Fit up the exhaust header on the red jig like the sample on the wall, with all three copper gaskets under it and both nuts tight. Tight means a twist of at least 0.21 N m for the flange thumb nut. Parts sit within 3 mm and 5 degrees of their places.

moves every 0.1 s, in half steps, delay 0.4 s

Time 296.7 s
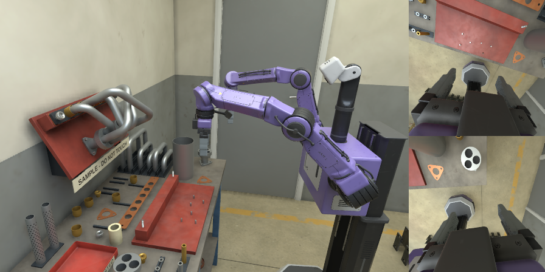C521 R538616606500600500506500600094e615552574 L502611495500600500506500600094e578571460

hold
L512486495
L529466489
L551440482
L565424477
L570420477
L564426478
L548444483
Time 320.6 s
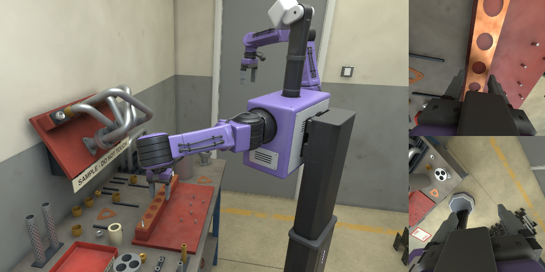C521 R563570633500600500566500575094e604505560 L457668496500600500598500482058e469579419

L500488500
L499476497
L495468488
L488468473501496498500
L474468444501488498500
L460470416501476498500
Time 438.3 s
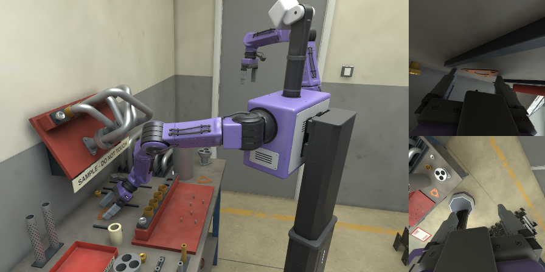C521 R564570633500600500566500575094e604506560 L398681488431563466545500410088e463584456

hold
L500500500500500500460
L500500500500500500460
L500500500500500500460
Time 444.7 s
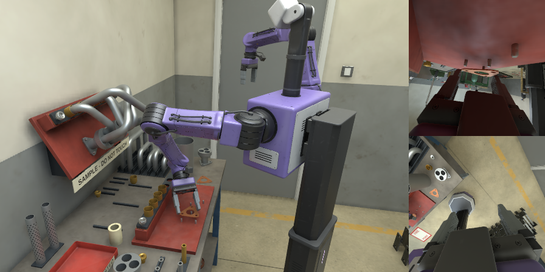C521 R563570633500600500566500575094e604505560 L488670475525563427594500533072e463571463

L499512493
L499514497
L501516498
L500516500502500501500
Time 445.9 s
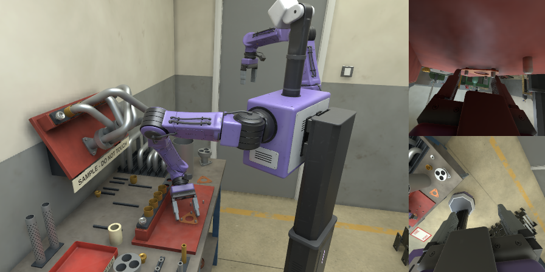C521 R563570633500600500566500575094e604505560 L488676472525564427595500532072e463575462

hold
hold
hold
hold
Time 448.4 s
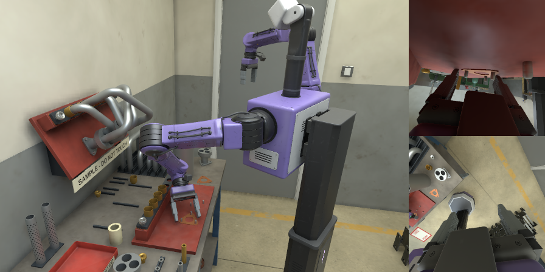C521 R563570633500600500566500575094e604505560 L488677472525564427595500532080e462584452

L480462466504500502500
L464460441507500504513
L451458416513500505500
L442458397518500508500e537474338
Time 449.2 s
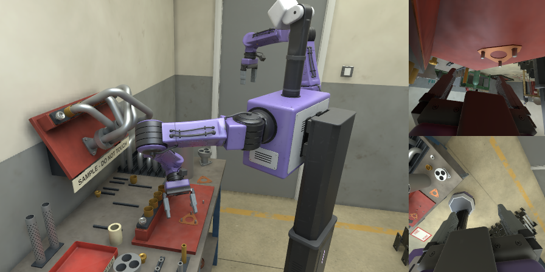C521 R563570633500600500566500575094e604505560 L482666463523568430595500532093e463577439

L426478386526500510500
L424486385528500511500
L422494384530500512500
L421498383531500510500e626562433
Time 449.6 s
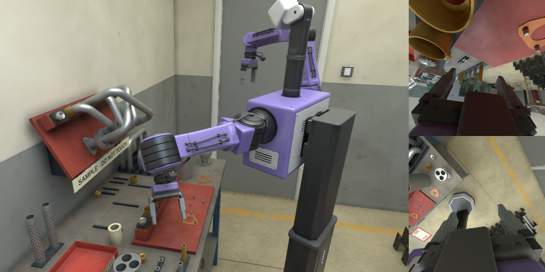C521 R563570633500600500566500575094e604505560 L472660446520578440595501533093e474576410

L422500381529500509500e609564455
L424504385527500508500e588560473
L437508399e560548487
L451512418e534534496
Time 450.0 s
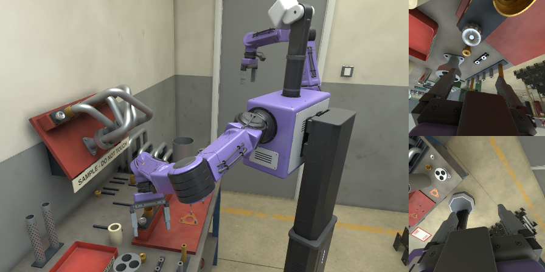C521 R563570633500600500566500575094e604505560 L459657429516588454594501533093e494583390

L470510447e516520500
L484506471501500503500e507508499
hold
hold
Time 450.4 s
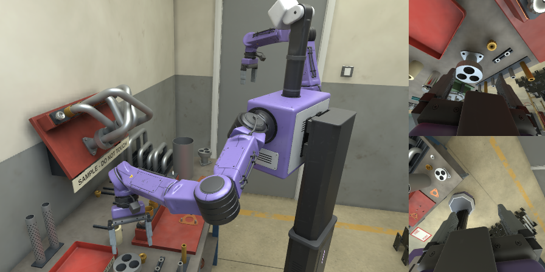C521 R563569633500600500566500575094e604505560 L448658412513594467594499533093e509592384

hold
hold
hold
L502514496
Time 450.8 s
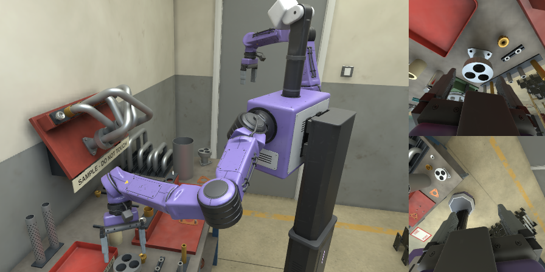C521 R563570633500600500566500575094e604505560 L445659407512594468594500533093e511595384

L505528491
L507540488
L508544486
L508546486
L509542487e510516503
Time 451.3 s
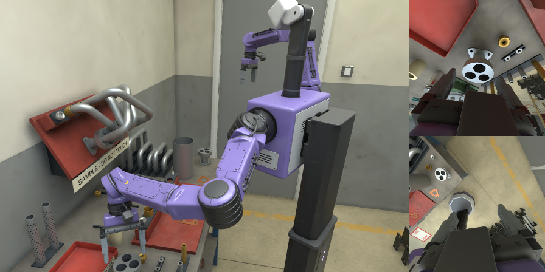C521 R563570633500600500566500575094e604506560 L446660407511594468594500533093e511595384

L508530490
hold
L501506498
hold
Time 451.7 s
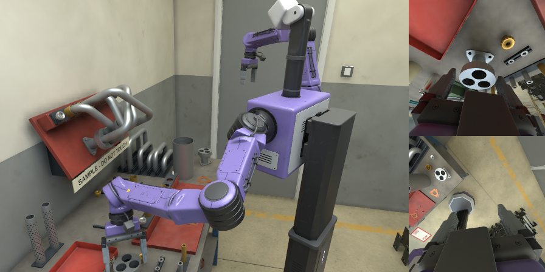C521 R563570633500600500566500575094e604506560 L447667405512594468594500533093e512596384

hold
L500500500500500500460
L500500500500500500460
L500500500500500500460
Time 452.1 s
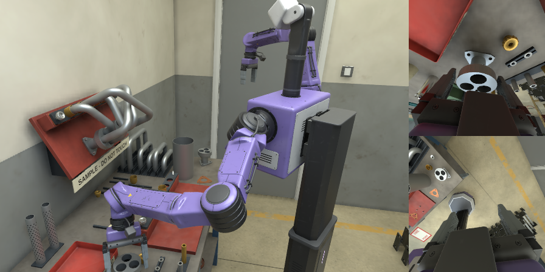C521 R563570633500600500566500575094e604505560 L447670404511594468594500533093e513597384

L500500500500500500490
L500500500500500500490
L500500500500500500490
hold
hold
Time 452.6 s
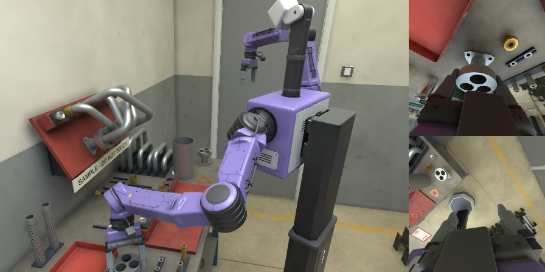C521 R563570633500600500566500575094e604505560 L447670404511594468594500533079e513598384

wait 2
L500486500
L502470501
L507448513
L517434528500498500500
L533426557499492497500e494474494
L547428585497486496500
L559436608498478495500
L568446622498472495500
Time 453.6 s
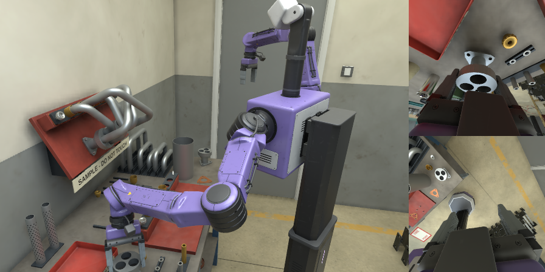C521 R563569633500600500566500575094e604505560 L447667404511594468594500533079e514597384

L574456630498468495500
L577464634498466495500
L579472635499466497500e434468525
L578482637500466500500
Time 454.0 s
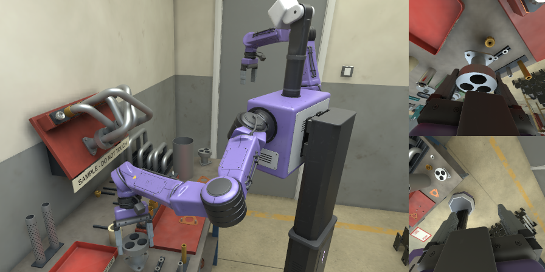C521 R563569633500600500566500575094e604505560 L452657412513594468593499537079e512591383

L576500636499466502500
L574516635501466503500
L572532634501466503500
L571540628503470504500
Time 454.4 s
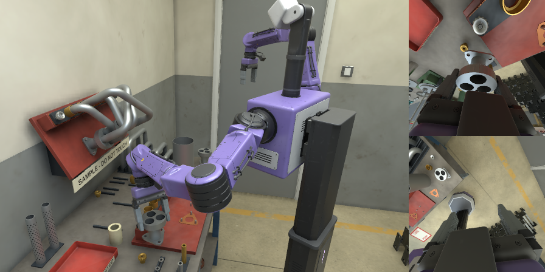C521 R563570633500600500566500575094e604505560 L465650435521593470584498554079e503584385

L559544608501476503500
L547542585
L530528553
hold
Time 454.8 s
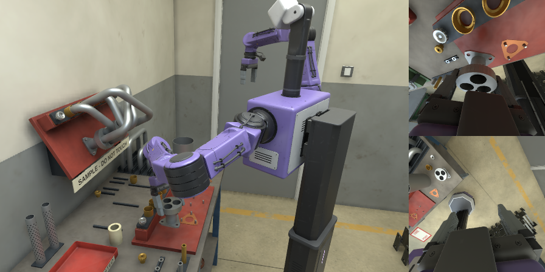C521 R563570633500600500566500575094e604505560 L475651453524593474575499567079e490580393

L508504511
hold
hold
hold
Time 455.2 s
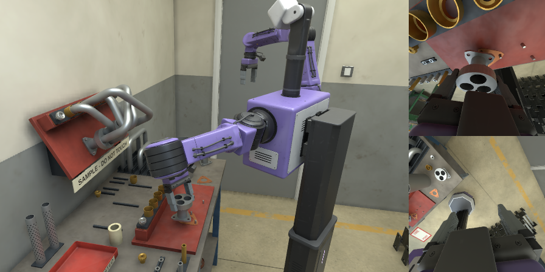C521 R563570633500600500566500575094e604505560 L484659470526594476566500575079e477576405

hold
L502498501
L505500503
L509500505
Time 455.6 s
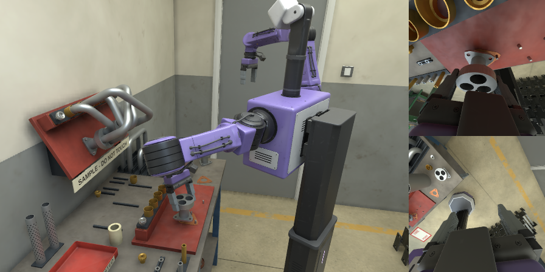C521 R563569633500600500566500575094e604505560 L485659471526594477565500576079e476576406

L511500509502500501500
L513500509
L513500509
L514500508
L512500507
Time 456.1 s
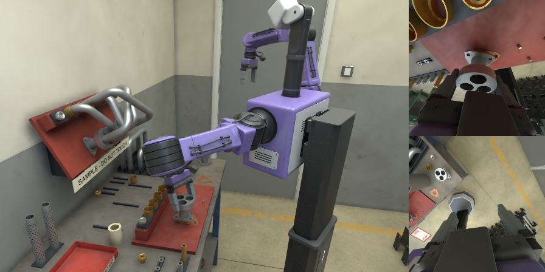C521 R563570633500600500566500575094e604505560 L485660472526594477565500576079e476576407

L512500507
L511500509
L511502509
L511504509
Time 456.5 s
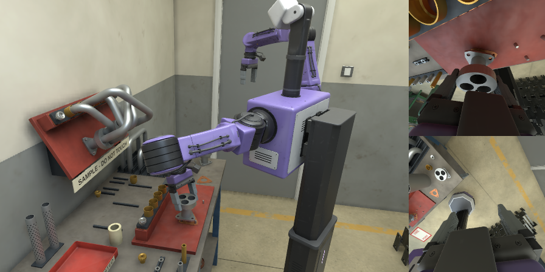C521 R563570633500600500566500575094e604505560 L487660473526594478565500576079e475576408

L509506505
L505508503
L504510502
L502512501
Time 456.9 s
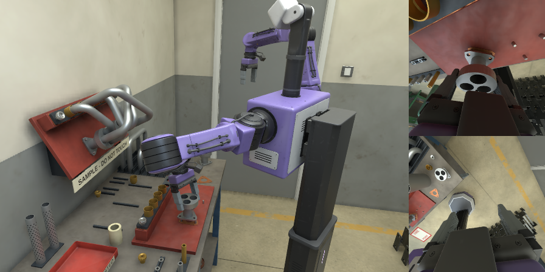C521 R563570633500600500566500575094e604505560 L489661474526594478565500576079e474576409

L500512500
L500512500
L500512500
L500512500
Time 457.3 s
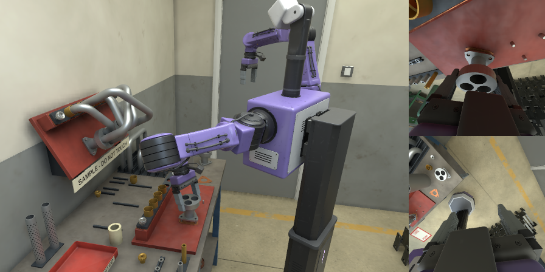C521 R563570633500600500566500575094e604505560 L490662475526594478565500576079e473576411

L500510500
hold
L500496500
hold
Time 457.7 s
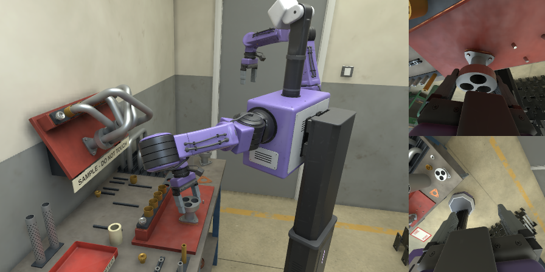C521 R563570633500600500566500575094e604505560 L490664475526594478565500576079e473576411

hold
hold
hold
hold
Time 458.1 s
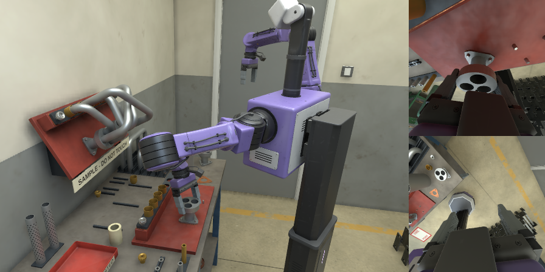C521 R563570633500600500566500575094e604505560 L490665475526594478565500576079e472576412

L502500501500500500514
L502500501500500500508
hold
hold
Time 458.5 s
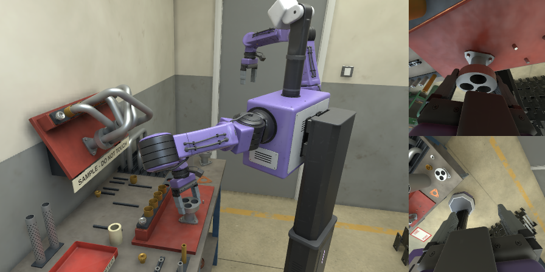C521 R563570633500600500566500575094e604505560 L490665475526594478565500576079e473576412

hold
hold
L500474500
L499448502
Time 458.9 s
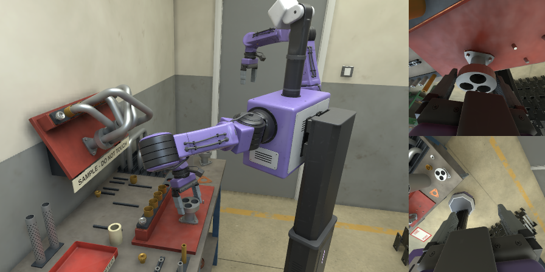C521 R563570633500600500566500575094e604505560 L490665475526594478565500576087e473576412

L498438504
L501446510500502500500
L508458534502508501500
L515464563506518501500
L521470589511528501500
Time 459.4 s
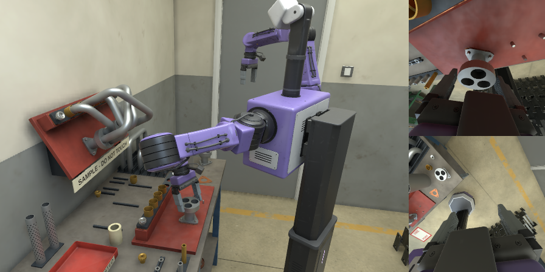C521 R563570633500600500566500575094e604505560 L490661475526594478565500576087e473576411

L524474605514538503500e451474601
L527480613517544502500
L528486616517548502500
L527490617516550504500
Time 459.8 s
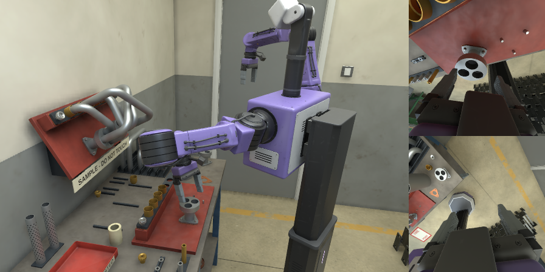C521 R563569633500600500566500575094e604505560 L492654480524595478569499572087e472573413

L528494618518552505500e479492625
L529502621518552505500e486500625
L528510618516552504500e495512621
L527520617517550502500e500520612
